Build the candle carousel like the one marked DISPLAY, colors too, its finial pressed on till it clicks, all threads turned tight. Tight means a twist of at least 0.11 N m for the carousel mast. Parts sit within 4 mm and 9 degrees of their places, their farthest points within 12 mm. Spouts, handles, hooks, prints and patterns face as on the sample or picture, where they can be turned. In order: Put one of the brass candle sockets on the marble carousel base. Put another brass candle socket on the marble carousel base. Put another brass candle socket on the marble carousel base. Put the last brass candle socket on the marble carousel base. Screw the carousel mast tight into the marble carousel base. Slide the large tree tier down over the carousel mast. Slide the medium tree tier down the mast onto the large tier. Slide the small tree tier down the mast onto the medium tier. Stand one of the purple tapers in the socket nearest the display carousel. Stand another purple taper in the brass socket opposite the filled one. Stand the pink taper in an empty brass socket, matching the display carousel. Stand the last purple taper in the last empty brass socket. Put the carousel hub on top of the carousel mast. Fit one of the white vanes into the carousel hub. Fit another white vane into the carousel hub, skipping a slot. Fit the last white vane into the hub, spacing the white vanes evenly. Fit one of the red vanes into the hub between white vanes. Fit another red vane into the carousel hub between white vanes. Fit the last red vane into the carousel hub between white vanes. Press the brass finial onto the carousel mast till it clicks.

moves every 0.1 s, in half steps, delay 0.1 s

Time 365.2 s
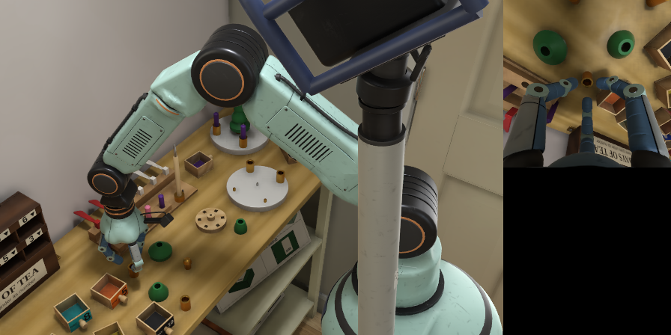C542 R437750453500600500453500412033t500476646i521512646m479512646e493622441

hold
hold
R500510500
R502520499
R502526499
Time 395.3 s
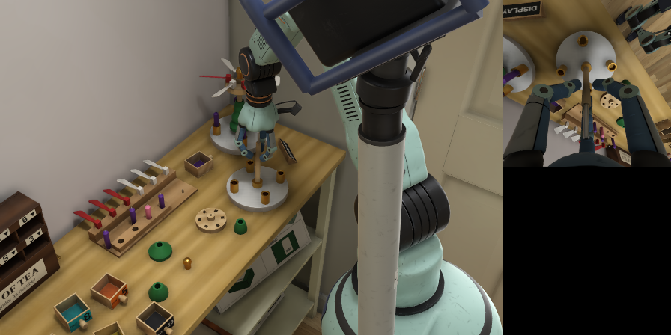C542 R507731521500600500477500403021t500481646i516509647m484509647e533605466

R500500500499438503500t500504500i496497500m504497500
R500500500499466503500t500504500i496497500m505497500
R500500500500488500500t500504500i496497500m505498500
Rt500499500i499500500m505498500
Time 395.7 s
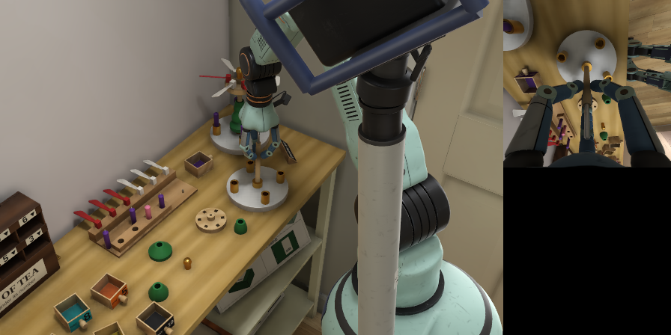C542 R507731521499600500524500403011t500486647i512507647m488506647e533605467

R500500500500506500500t500501499i498499499m502499499
R500500500500526500500t500506497i493496496m505497496
R500500500500548500500t500510496i489493494m509495494
R500500500500574500500t500508497i490494495
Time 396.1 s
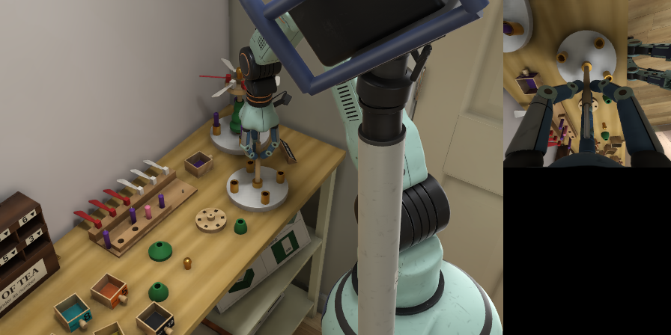C542 R507730521500600500517500401009t500486647i511506647m491505647e533605466

R500500500501594497500i490495495m508494496
R500500500501602497500i490495494m508494495
R500500500500604500500t500509496i489494494m509493494
R502500499500604500500t500510495i488493493m511493493
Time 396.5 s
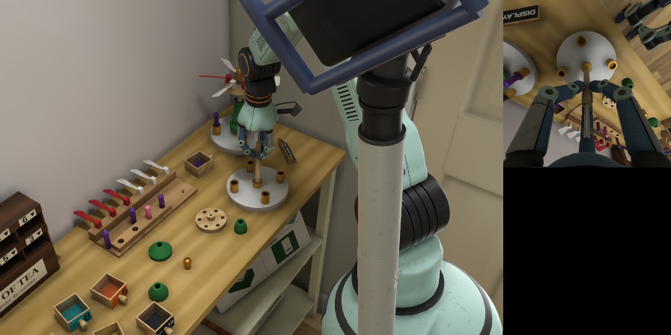C542 R507731521500600500454500411007t500487647i510506647m491505647e533605466

R501500497499604498500i487493493
R501500497499606498500t500510495m511492493
R501500497500606500500i488493493
R501500497500604500500
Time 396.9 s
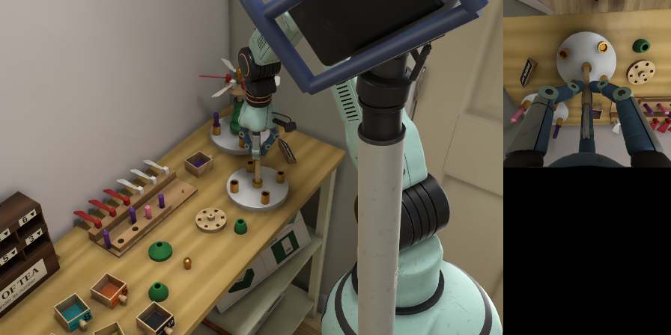C542 R507731521500600500404500470007t500487647i510506647m491505646e533605466

R501500497499604498500
R501500497499604498500
R501500497500604500500
R500500496500604500500
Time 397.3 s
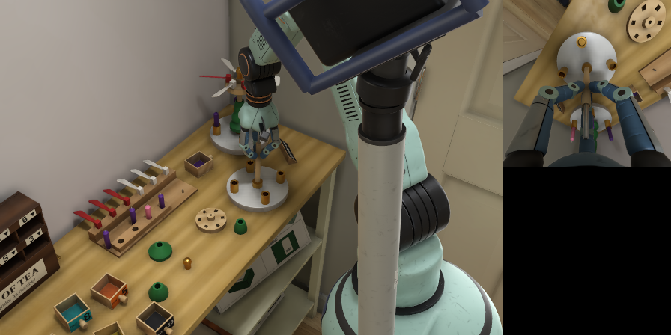C542 R507731521500600500412500547007t500487646i509506647m491505647e533605467

R500500496499604498500
R498500497499604498500
R499500498500604500500
R499500498500604500500
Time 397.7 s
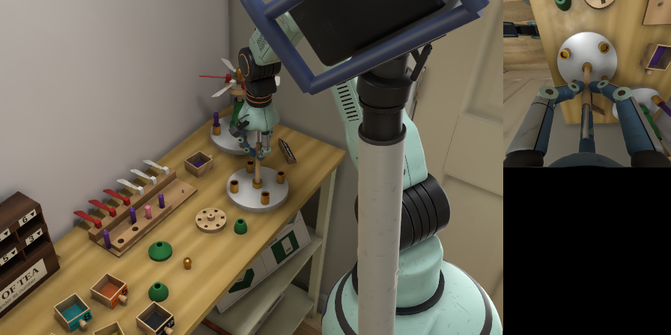C542 R507731521500600500471500596007t500487646i509506647m491505647e533605467

R499500498500606500500
R497500499500604500500
R497500499501604497500
R497500499501604497500
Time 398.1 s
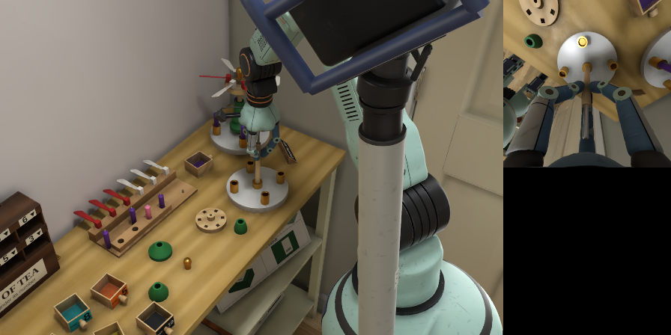C542 R507731521500600500547500588007t500487646i509506647m491505647e533605467

R497500499500604500500
R497500499500604500500i489491493m511491492
R496500500502604499500
R497500502502604499500
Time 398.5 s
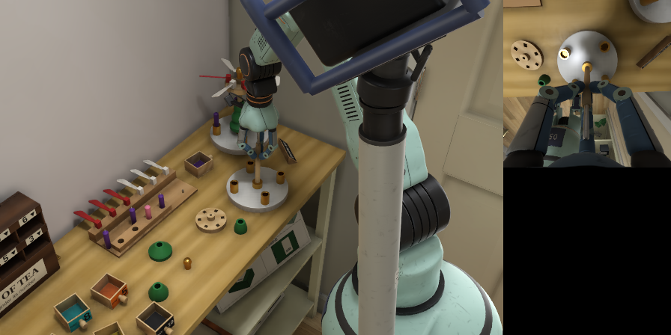C542 R507731521500600499596500529007t500488646i510506647m491505646e533605467

R497500502500604500500
R497500502500604500500
R497500502502602499500
R498500501502584499500
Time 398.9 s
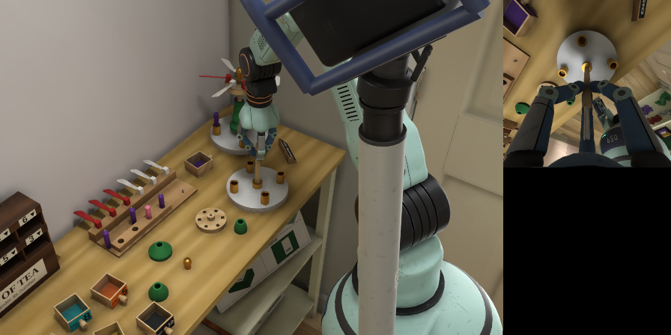C542 R507731521500600499588500452007t500488646i510506647m491505646e533605467

R499500503500562500500
R499500503500534500500
hold
R499500503500502500500
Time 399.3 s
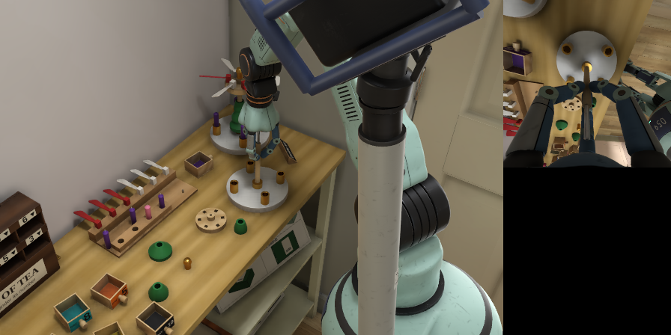C542 R507731521500600499556500417007t500488646i510506647m491505646e533605467

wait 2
Rt500507497i491494495m508493495
Rt500502499i497498499m503497499
Rt500499500i501500500m499501500
Rt500497500i503501500m497501500
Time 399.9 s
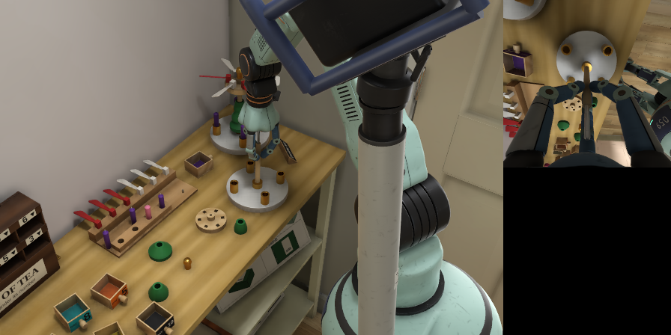C542 R507731521500600499555499416008t500487647i510506647m490506647e533605467

Rt500495499i504502499m496502499
R498500501t500495500i506503499m494503499
Rt500497500i504502500
Rm497501500
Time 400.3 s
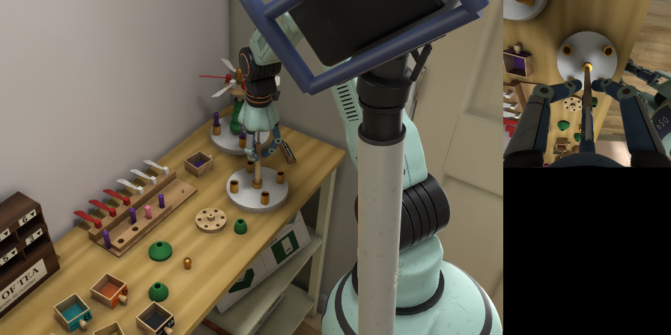C542 R507731521500600499555500416019t500482646i515509646m486508646e533605467

hold
Rm500500501
R500500500500496500500
R499500498500476500500
R501500497500450500500
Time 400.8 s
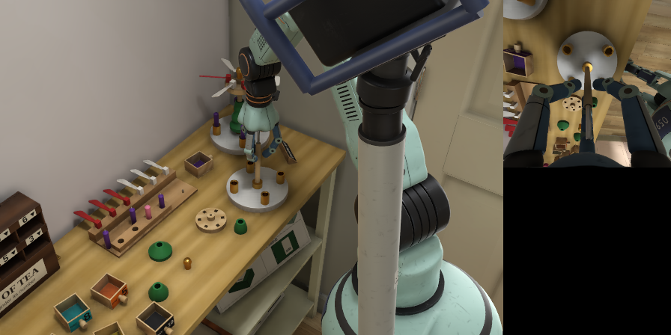C542 R507731521500600499556500417021t500481646i516509647m484509647e533605467

R501500497501424502500
R500500500501406502500
R500500500500398500500
R500500500500396500500
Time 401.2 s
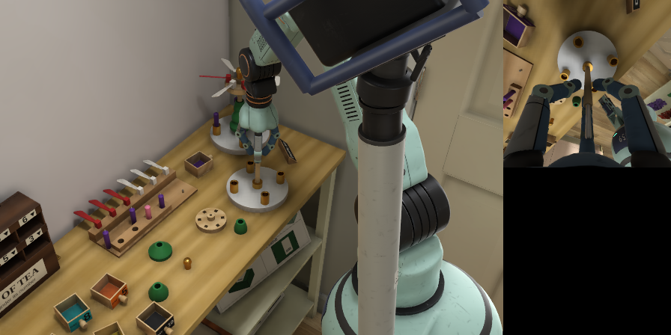C542 R507731521500600500590500457021t500481646i516509647m484509647e533605466

R500500500498396501500
R500500500498396501500
R500500500500396500500
R500500500501396502500
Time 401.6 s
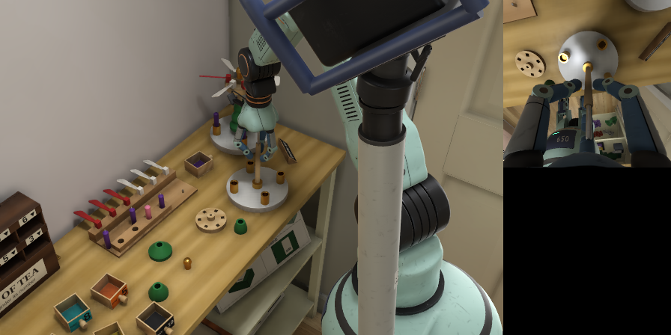C542 R507731520500600500594500533021t500481646i516509647m484509647e533605466

R500500500499394503500
R500500500498396501500
R500500500500396500500
R500500500500398500500
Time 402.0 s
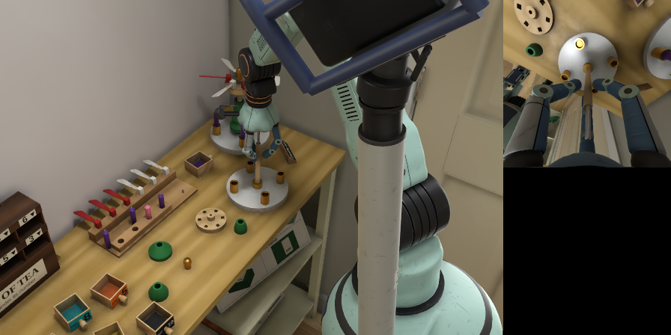C542 R507731520500600500542500591021t500481646i516509647m484509647e533605466

R500500500500398500500
R500500500498396501500
R500500500498394501500
R500500500501396502500
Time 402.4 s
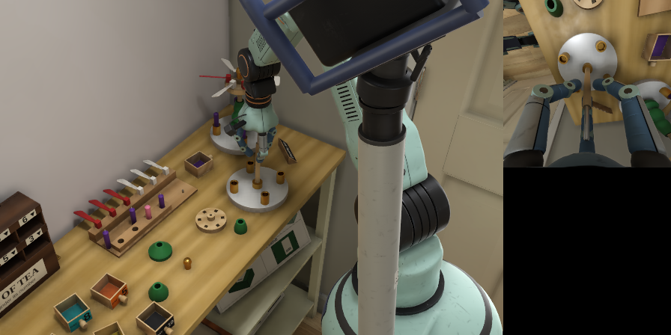C542 R507731520500600500466500594021t500481646i516509647m484509647e533605466

R500500500501396502500
R500500500500396500500
R500502500500396500500
R500500500498396501500
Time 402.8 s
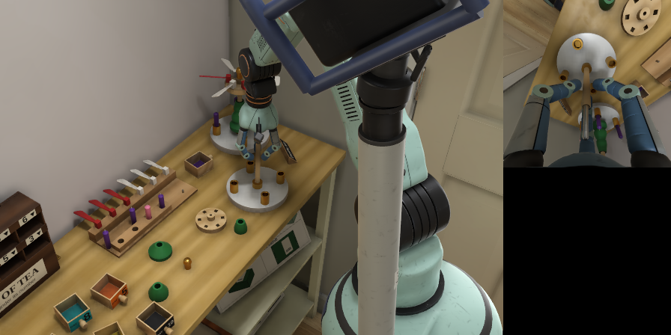C542 R507731521500600501409500542021t500481646i516509647m484509647e533605466

R502500499498396501500
R500500500500396500500
R500500500500394500500
R500500500500396500500
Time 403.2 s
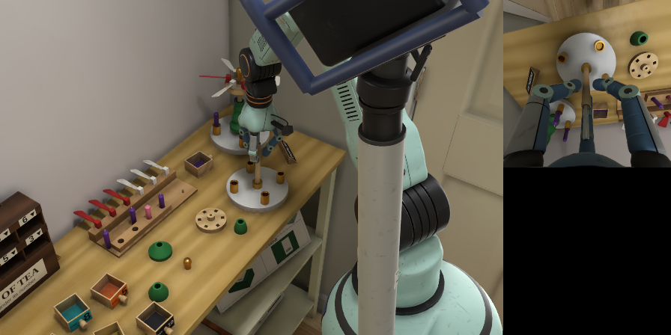C542 R507731520500600500406500465021t500481646i516509647m484509647e533605466

R500500500501396502500
R500500500501394502500
R500500500500396500500
R500500500498400501500t500504500i496497500m505497500
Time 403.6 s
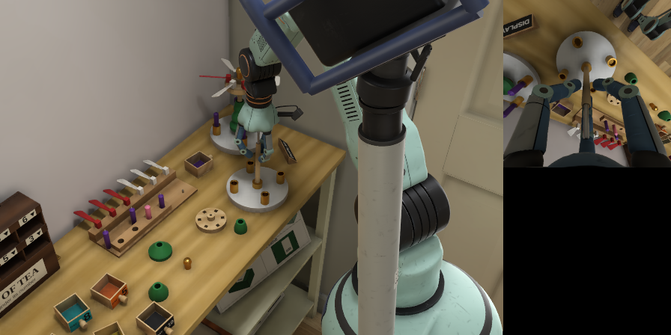C542 R507731521500600500459500409021t500481646i516509647m484509647e533605466

R500500500498416501500
R500500500500436500500t500504501i495497500m505497500
R500500500500466500500t500504501i495498500m505497500
Rt500505500i495498500m505497500
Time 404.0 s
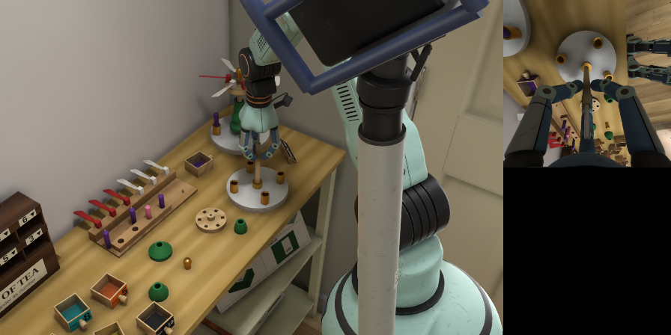C542 R507731520500600500521500402013t500485647i513507647m488507647e533605466

Rt500500499i499500499m505497499
R500500500501504502500t500504498i496497497m504498497
R500502500500522500500t500508496i491494494m509495494
R500500500500544500500t500509496i489494494
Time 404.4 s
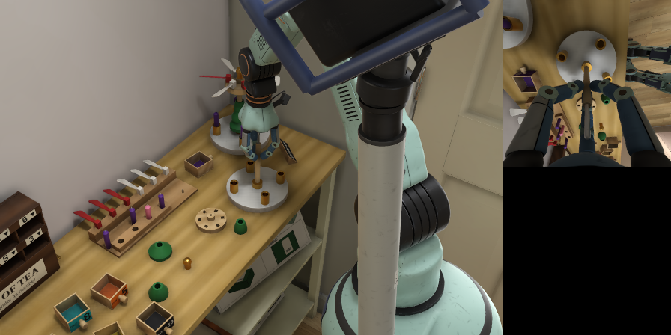C542 R507731520500600500525500403009t500486647i511506647m491505647e533605466

R500500500500566500500m509494495
R500500500502584499500
R500500500501592497500t500509496m509493494
R500500500499594498500t500510496i488493494m511493493
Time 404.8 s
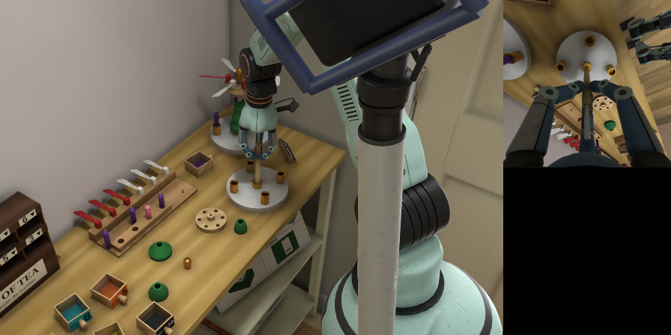C542 R507731521500600500478500402007t500487647i510506646m491506647e533605466

R500500500500594500500t500511495i487493493m512492492
R502500499500594500500
R501500497500594500500
R501500497499592498500
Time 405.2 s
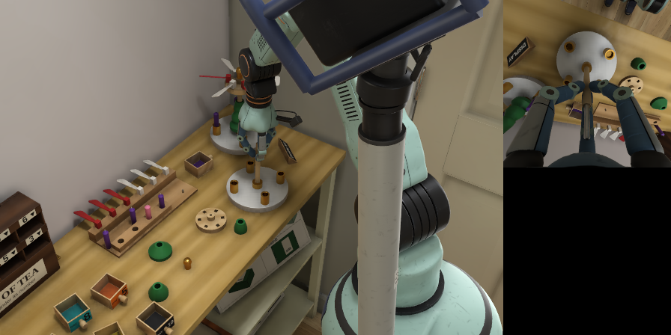C542 R507731521500600500420500441007t500488647i510506647m491505647e533605466

R501500497499594498500
R501500497500594500500
R501500497500594500500
R501500497499590498500
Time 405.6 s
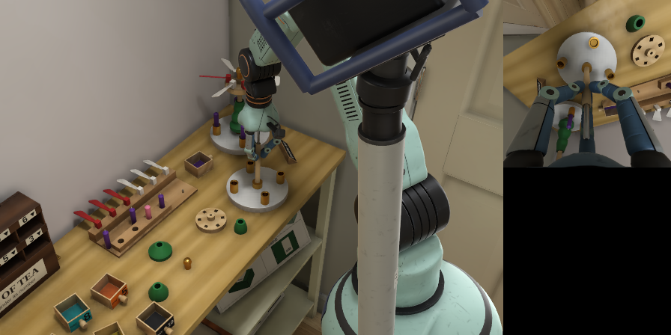C542 R507731521500600501400500507007t500488647i509506646m491505647e533605466

R499500498499576498500
R498500497500556500500
R500500496500532500500
hold
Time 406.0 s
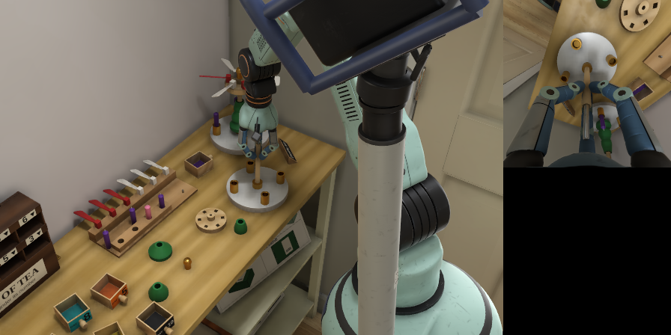C542 R507731521500600500420500559007t500488647i509506646m491505647e533605466

R499500498
hold
R499500498500504500500
R499500498500524500500i489491493
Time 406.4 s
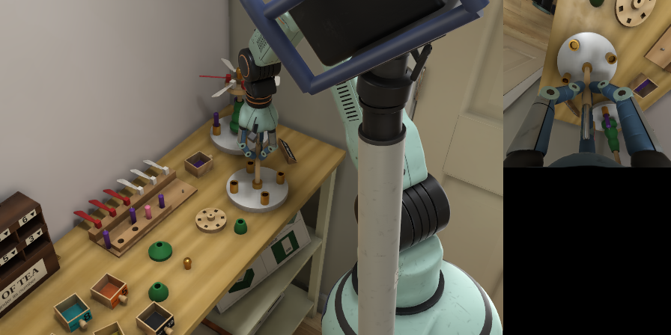C542 R507731521500600500423500563007t500488647i509506646m491506647e533605466

R499500498500546500500
R499500498500572500500
R499500498500590500500
R499500498500584500500
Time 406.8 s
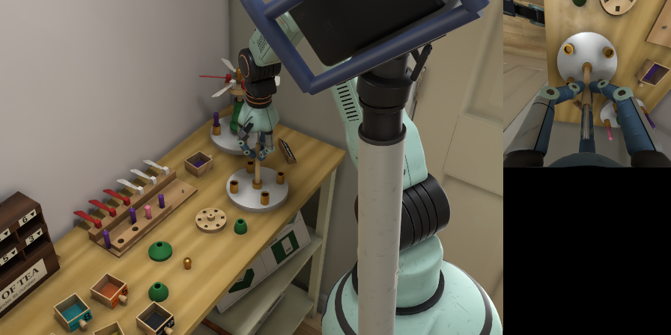C542 R507731521500600500448500585007t500488647i510506646m491506647e533605466

R499500498500562500500
R499500498500534500500
R499500498500512500500
hold
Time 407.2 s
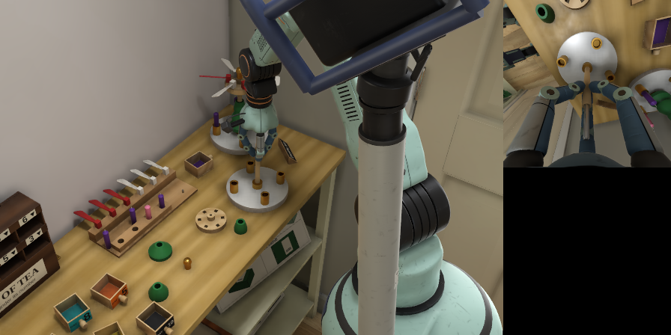C542 R507731521500600500493500600007t500488647i510506647m491506647e533605466

hold
R497500499500522500500
R497500499500550500500
R499500498500574500500
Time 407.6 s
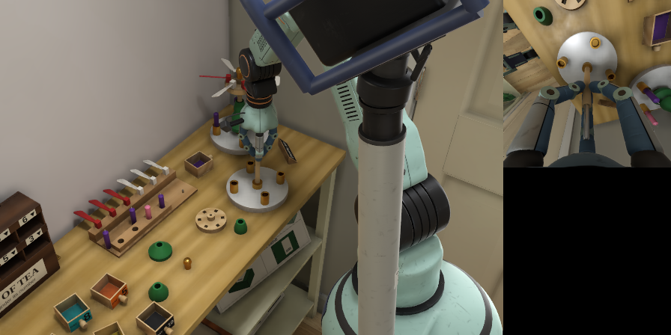C542 R507731521500600500501500600007t500488647i510506647m491506647e533605466

R499500498500590500500
R499500498499582498500m513491492
R498500501499562498500
R498500501500534500500
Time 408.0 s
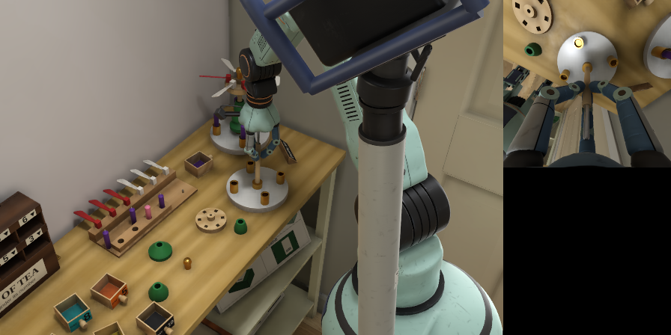C542 R507731521500600500557500582007t500488647i510506647m491506647e533605467

hold
hold
R497500499500524500500
R497500499500552500500
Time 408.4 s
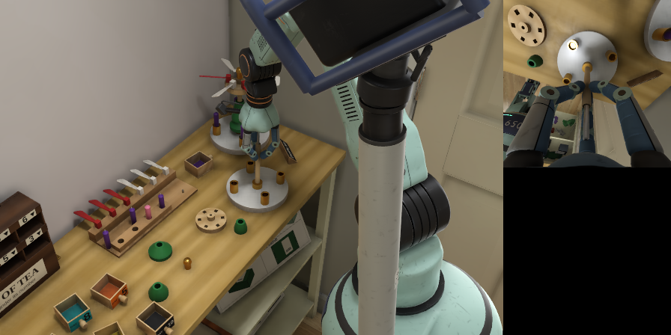C542 R507731521500600500568500573007t500488647i510506647m491506647e533605467

R500500500500576500500
R500500500502590499500
R500500500501582497500
R500500500500562500500
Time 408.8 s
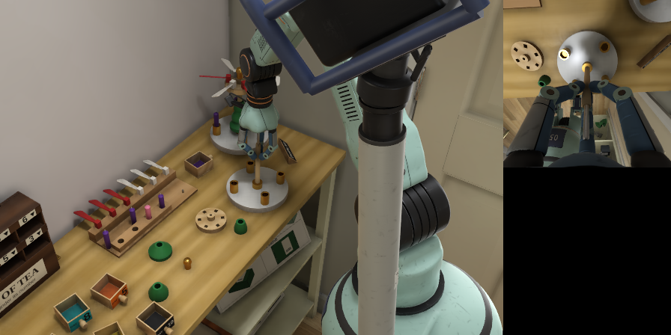C542 R507731521500600500596500528007t500488647i510506647m491506647e533605467

R498500501500534500500
R500500500500510500500
hold
R500500500500500500500
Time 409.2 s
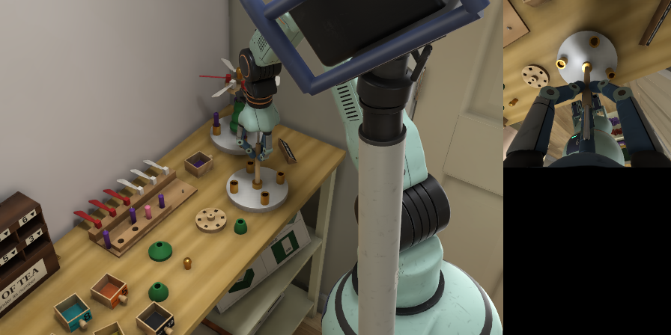C542 R507731521500600500600500500007t500488647i510506647m491506647e533605467

R500500500500504500500
R500500500500524500500
R500500500500548500500i488493493m512490492
R500500500499574498500
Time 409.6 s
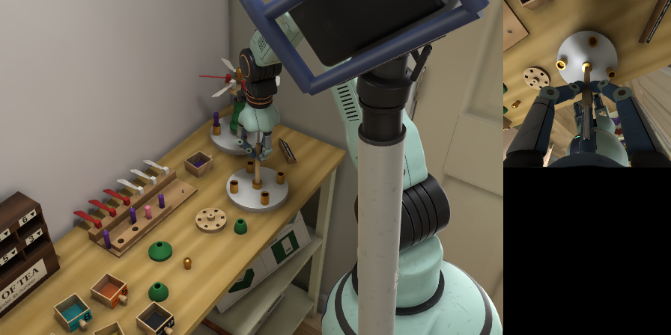C542 R507731521500600500600500492007t500488647i510506647m491505647e533605467

R500500500499590498500
R500500500500582500500
R500500500502564499500
R500500500500534500500
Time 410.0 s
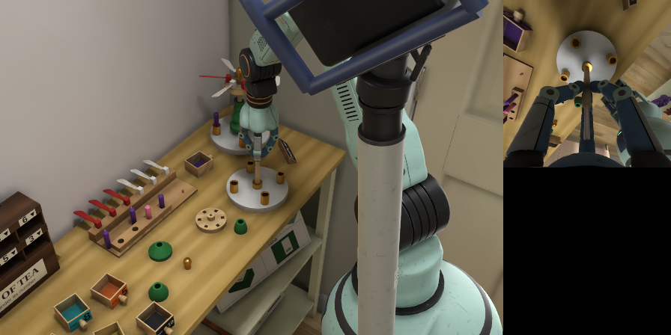C542 R507731520500600500579500438007t500488647i510506647m491505647e533605467

R500500500500510500500
hold
hold
Rt500508496i491494495m509493494
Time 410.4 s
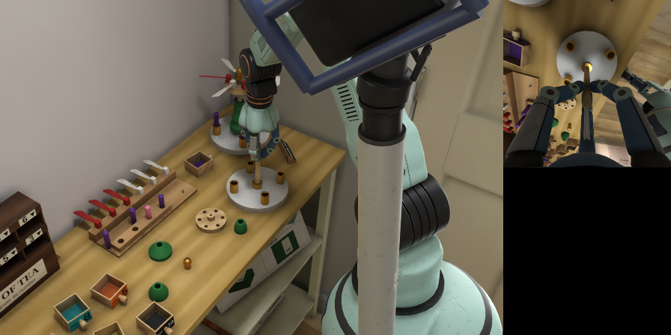C542 R507731520500600500568500427007t500488647i510506647m491505647e533605466

Rt500503499i497498499m503498499
Rt500499500i501501500m499501500
Rt500497500i503502500m497502500
Rt500495499i504502499m496502499
Rt500494499i505503499m493503499
Rt500497500i504502500m495503500
Rm497502500
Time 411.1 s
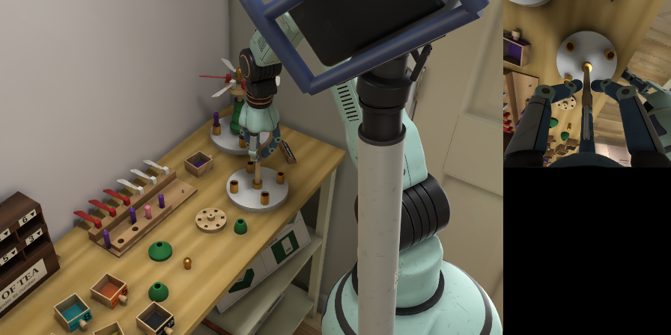C542 R507731520500600500568500427017t500482646i514508646m487508646e533605466

hold
hold
R500500500500498500500
R500498500500478500500
R500498500500452500500
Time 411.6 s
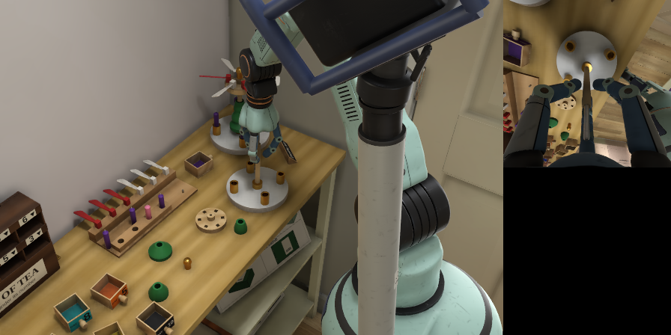C542 R507731520500600500569500427022t500481647i516510646m484509646e533605466

R498498501500428500500
R498500501500408500500
R500500500498400501500
R500500500498402501500
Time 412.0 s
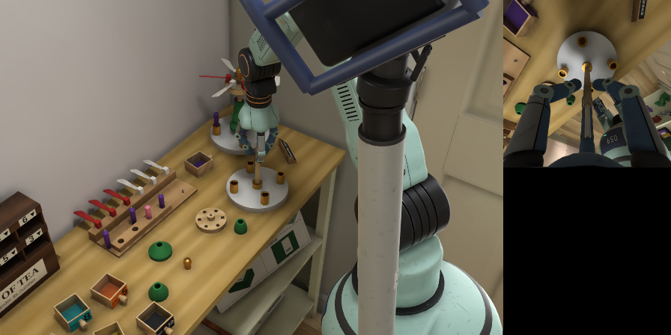C542 R507731521500600500596500471022t500481647i516510646m484509646e533605466

R500500500501400502500
R500500500501400502500
R500500500498400501500
R500500500498398501500
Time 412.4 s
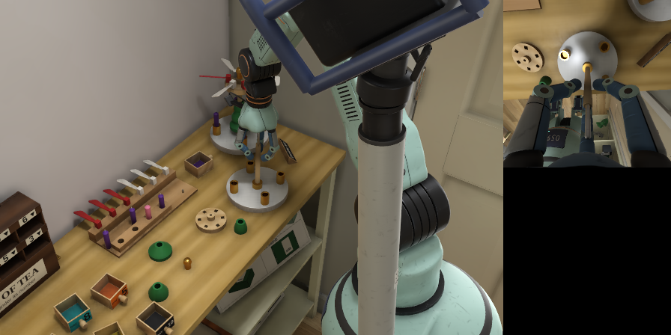C542 R507731520500600500590500544022t500481647i516509646m484509646e533605466

R500500500500400500500
R500500500501400502500
R500500500499400503500
R501500502500400500500
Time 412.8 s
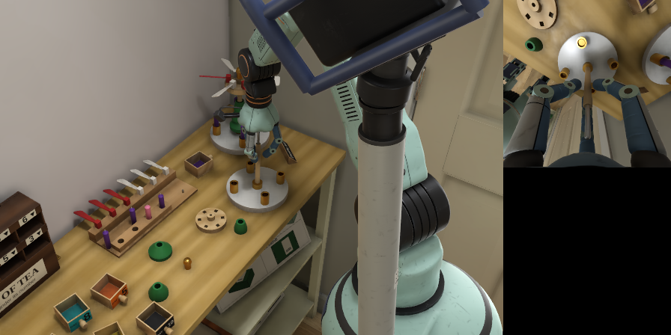C542 R507731520500600500534500594022t500481647i516509646m484509646e533605466

R500500500500400500500
R500500500500400500500
R500500500500400500500
R500500500498400501500
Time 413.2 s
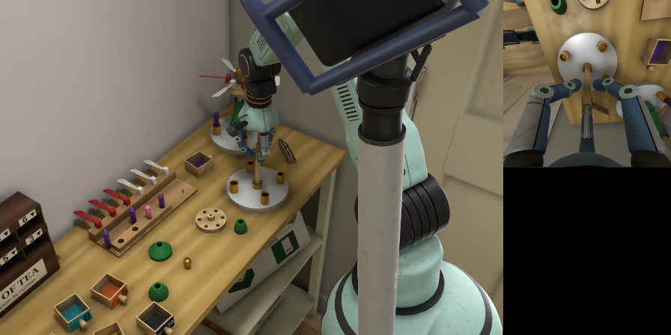C542 R507731521500600500460500592022t500481647i516509646m484509646e533605466

R500500500498400501500
R500500500500398500500
R500500500501398502500
R500500500501404502500t500506500i496497500m504498500
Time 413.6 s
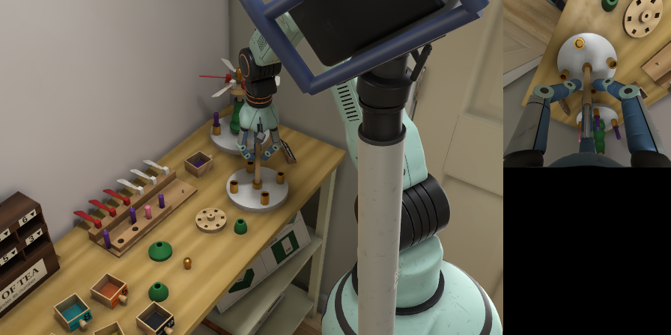C542 R507731521500600500408500539022t500481647i516509646m484509646e533605466

R500500500500420500500
R500500500500440500500t500506500i496497500m504498500
R500500500500466500500t500506500i495498500m504498500
R500500500500488500500t500501499i495498500m504498500
